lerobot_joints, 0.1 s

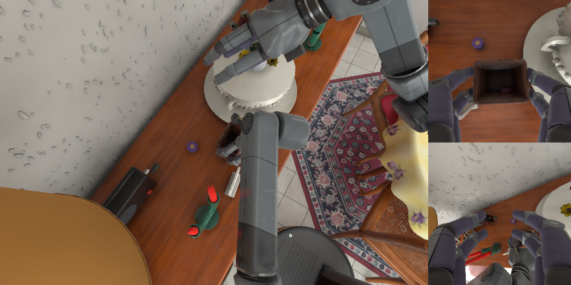R joints 60 43 -18 89 -116 93 -52, 751 -246 1484, 61 32 -73, -13 -87 -48, 52, tips 22 -36 176, 22 35 176, -22 35 175, -22 -35 176. L joints 72 -5 -72 62 -139 84 -30, 696 -221 1168, 47 -1 -88, -4 -100 0, 95, tips 22 58 176, 22 -56 176, -22 -53 176, -22 60 176. Torso joints 877. Camera 590 35 1877, 21 -29 -93, -85 -53 -3
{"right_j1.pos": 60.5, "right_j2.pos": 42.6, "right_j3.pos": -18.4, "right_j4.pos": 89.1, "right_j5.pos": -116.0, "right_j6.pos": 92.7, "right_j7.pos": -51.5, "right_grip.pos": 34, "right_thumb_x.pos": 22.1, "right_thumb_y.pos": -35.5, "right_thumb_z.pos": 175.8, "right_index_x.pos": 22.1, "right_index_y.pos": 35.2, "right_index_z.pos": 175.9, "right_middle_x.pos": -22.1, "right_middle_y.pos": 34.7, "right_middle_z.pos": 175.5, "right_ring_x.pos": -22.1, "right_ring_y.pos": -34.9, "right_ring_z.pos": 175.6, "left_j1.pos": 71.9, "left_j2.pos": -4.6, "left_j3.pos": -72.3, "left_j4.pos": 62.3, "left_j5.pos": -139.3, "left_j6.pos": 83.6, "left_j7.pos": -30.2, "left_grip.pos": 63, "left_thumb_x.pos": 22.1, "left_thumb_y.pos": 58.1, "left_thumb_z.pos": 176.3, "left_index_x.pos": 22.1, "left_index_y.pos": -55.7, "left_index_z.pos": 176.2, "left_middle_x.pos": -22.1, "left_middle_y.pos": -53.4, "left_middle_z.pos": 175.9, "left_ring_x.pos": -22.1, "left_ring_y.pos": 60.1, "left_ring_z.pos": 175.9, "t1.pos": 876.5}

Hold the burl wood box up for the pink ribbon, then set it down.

{"right_j1.pos": 60.5, "right_j2.pos": 42.6, "right_j3.pos": -18.4, "right_j4.pos": 89.1, "right_j5.pos": -116.0, "right_j6.pos": 92.7, "right_j7.pos": -51.5, "right_grip.pos": 34, "right_thumb_x.pos": 22.1, "right_thumb_y.pos": -35.6, "right_thumb_z.pos": 175.8, "right_index_x.pos": 22.1, "right_index_y.pos": 35.4, "right_index_z.pos": 175.8, "right_middle_x.pos": -22.1, "right_middle_y.pos": 35.1, "right_middle_z.pos": 175.6, "right_ring_x.pos": -22.1, "right_ring_y.pos": -35.3, "right_ring_z.pos": 175.6, "left_j1.pos": 72.0, "left_j2.pos": -4.5, "left_j3.pos": -72.3, "left_j4.pos": 62.4, "left_j5.pos": -139.2, "left_j6.pos": 83.7, "left_j7.pos": -30.2, "left_grip.pos": 63, "left_thumb_x.pos": 22.1, "left_thumb_y.pos": 59.7, "left_thumb_z.pos": 176.3, "left_index_x.pos": 22.1, "left_index_y.pos": -57.2, "left_index_z.pos": 176.2, "left_middle_x.pos": -22.1, "left_middle_y.pos": -54.9, "left_middle_z.pos": 176.0, "left_ring_x.pos": -22.1, "left_ring_y.pos": 61.7, "left_ring_z.pos": 175.9, "t1.pos": 876.5}
